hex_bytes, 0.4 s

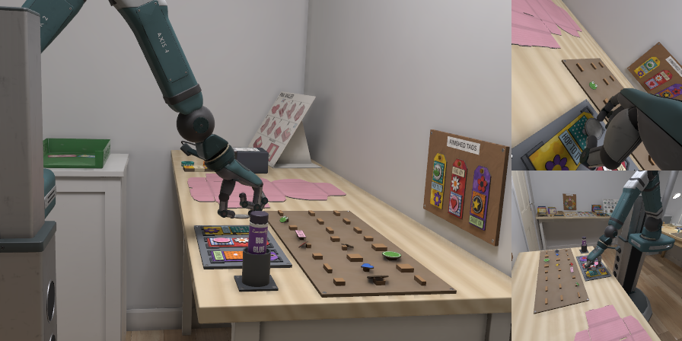R -16 315 1198, 0 100 -1, 91 0 40, 18, tips 17 23 107, 17 68 108, 7 44 66. Base. Camera 343, 1 17 99, 100 -4 0

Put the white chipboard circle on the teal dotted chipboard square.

81180A868800800800D63800800800800800800800800800800800800
